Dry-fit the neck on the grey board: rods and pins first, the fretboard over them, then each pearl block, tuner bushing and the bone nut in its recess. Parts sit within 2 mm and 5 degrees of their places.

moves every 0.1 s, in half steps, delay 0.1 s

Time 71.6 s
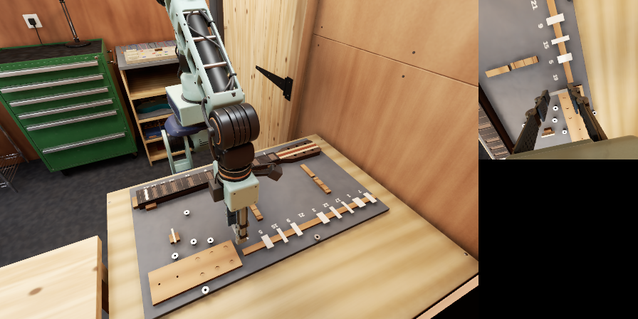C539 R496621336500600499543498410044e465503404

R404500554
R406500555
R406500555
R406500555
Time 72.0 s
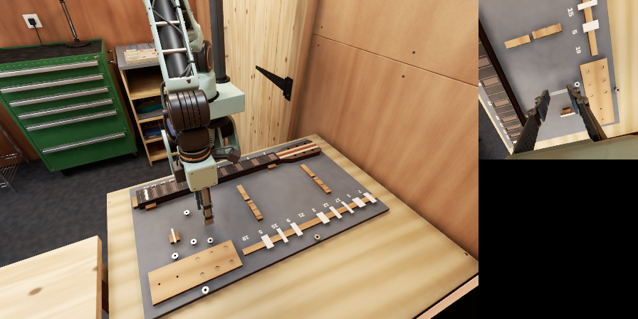C539 R476621348501600499543499410044e454494413

R408500555
R408500555
R409502554
R415506550
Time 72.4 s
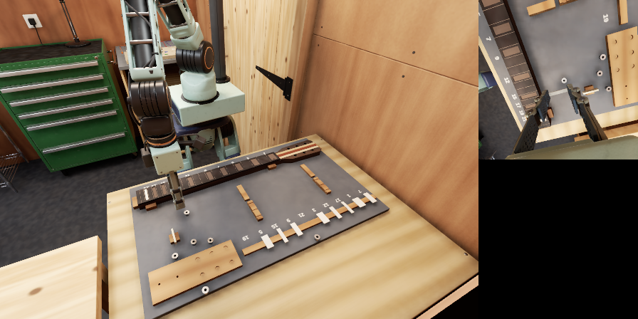C539 R455621360500600499543499410044e446488422

R427512542
R442514533
R462516521
R480516511
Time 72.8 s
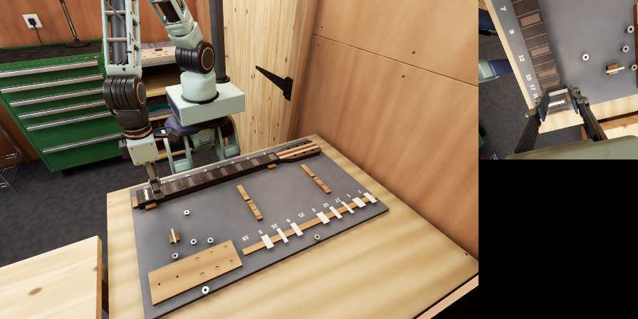C539 R439623369500600499543499410044e439487428

R493512506
hold
hold
hold
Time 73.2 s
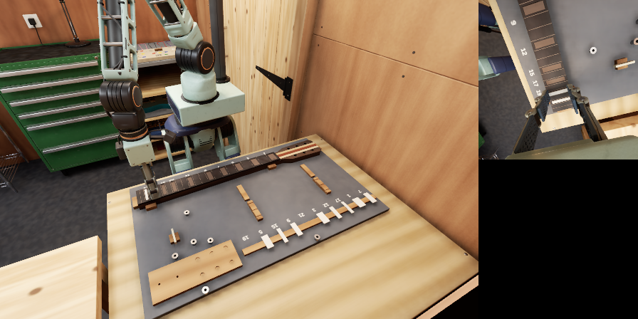C539 R436625371500600499543499410044e438487427

hold
hold
R499500497
hold
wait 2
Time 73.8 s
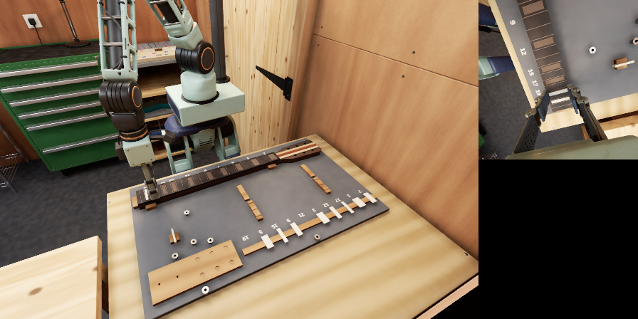C539 R436625371500600499543499410044e438487427

R500502500
R500506500
hold
hold
R500502500500500500510
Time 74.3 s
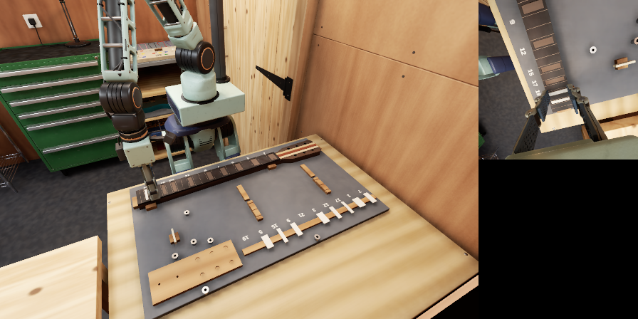C539 R436626371500600499543499410044e438488426

R500502500500500500507
hold
hold
hold
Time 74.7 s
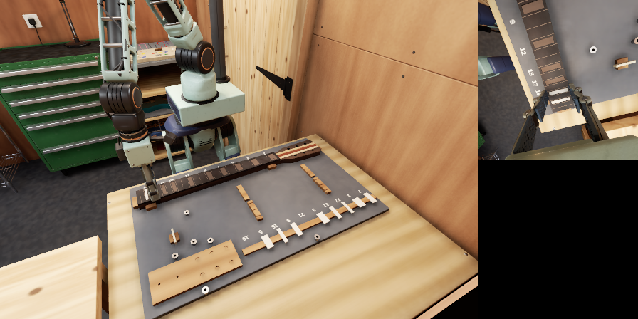C539 R436626371500600499543500410051e438488426

hold
R500488500
R504476500
R522466499500500500503
R545466496
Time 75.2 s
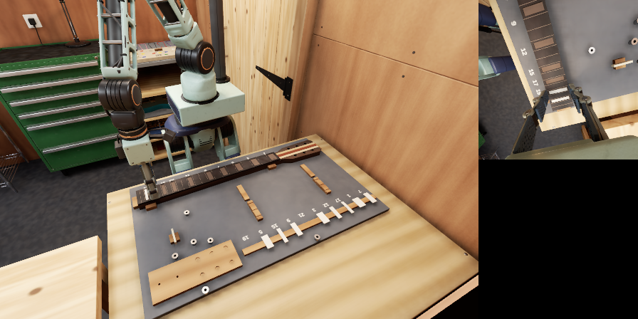C539 R437623371500600499543499410051e439487428

R574474496
R595484494
R606494492
R611498492
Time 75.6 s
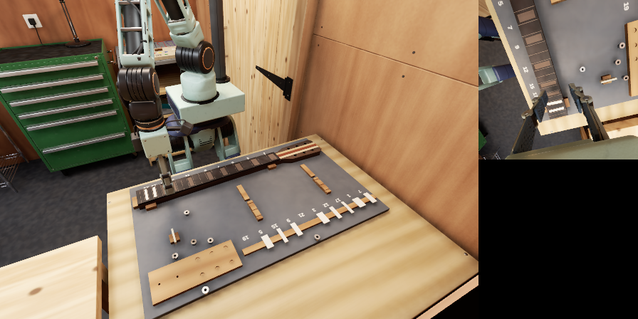C539 R451618370500600499543499410054e446484430

R611500492
R610500494
R611500492
R608500493
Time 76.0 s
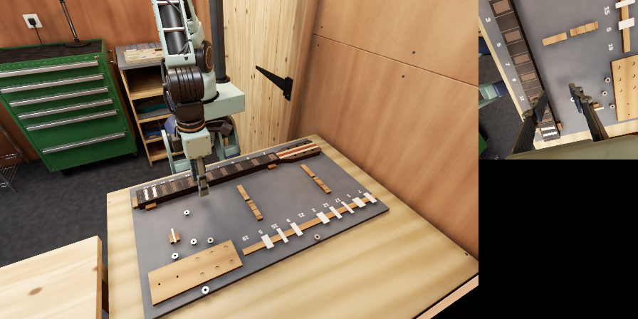C539 R476617368499600499543500410054e455485426

R610500494
R611500492
R611500492
R610502494
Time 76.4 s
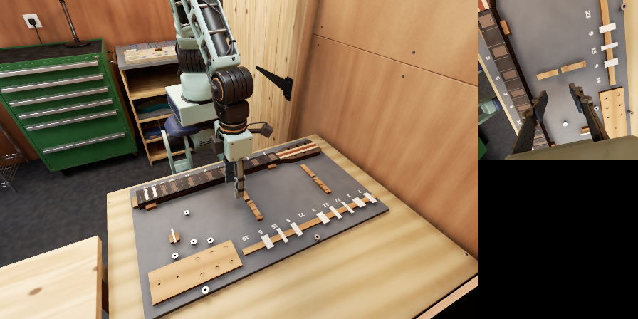C539 R500617367500600500543500410054e465488421

R610502494
R611500490
R611500492
R610500494
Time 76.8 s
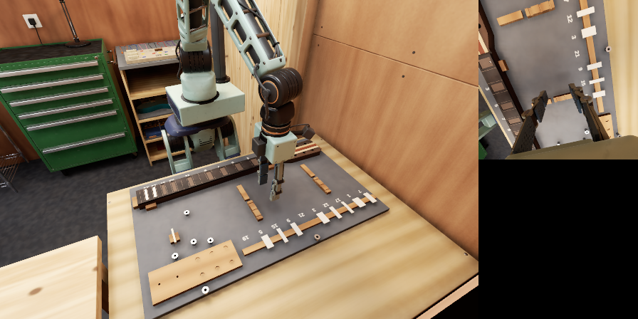C539 R524617365500600500543500410054e477494416

R610500494
R611502492
R611504492
R610506494
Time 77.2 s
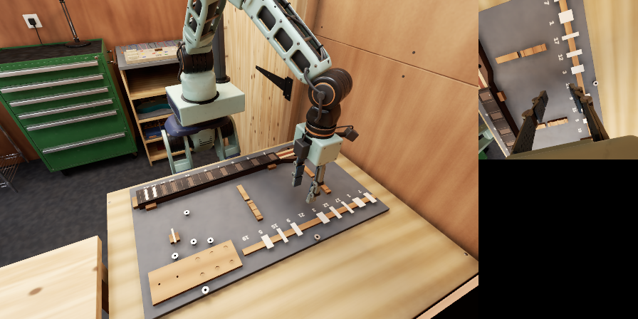C539 R548618364500600500543500410054e490502411

R605512494
R597522493
R575532494
R552538497
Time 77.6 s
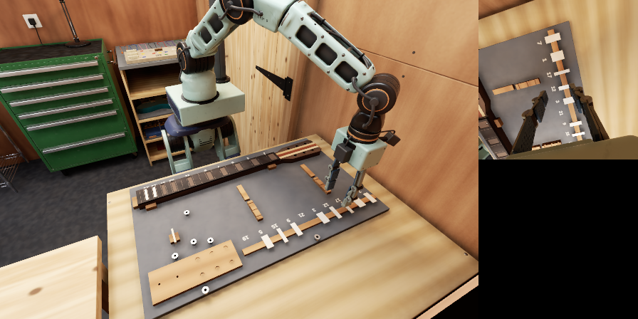C539 R571620362500600500543500410054e505516409

R529534498
R512526499
R503514499
R500504500498498499500
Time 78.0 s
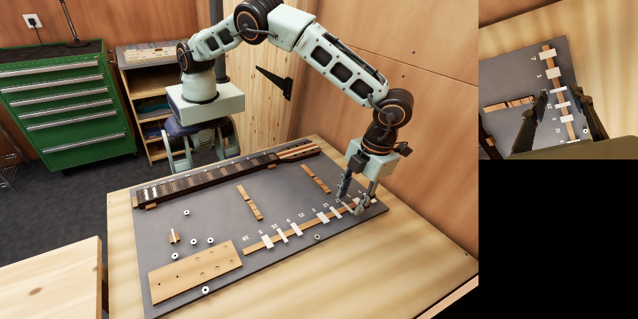C539 R578627362500600500543500409054e511524408

hold
hold
R500508500
R500514500
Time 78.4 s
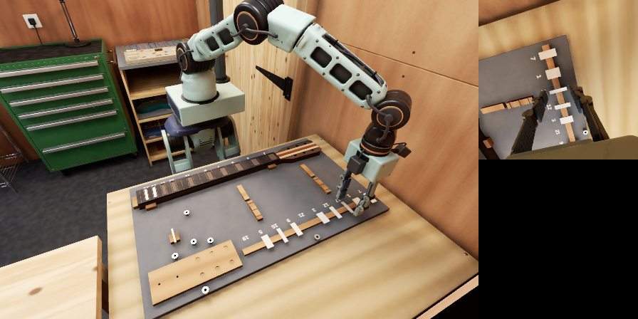C539 R578628362500600499543499410054e511524408

R500514500
R500508500
hold
hold
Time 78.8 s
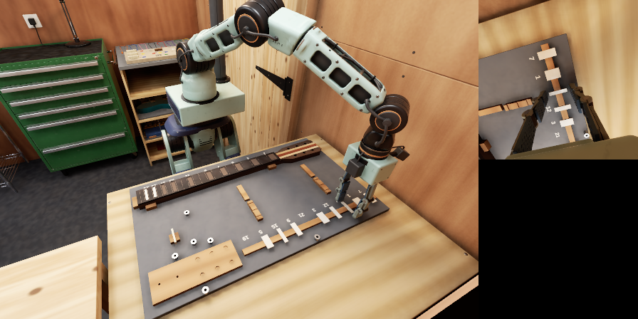C539 R579630362500600499543499410054e512525407

R500500500500500500486
hold
hold
hold
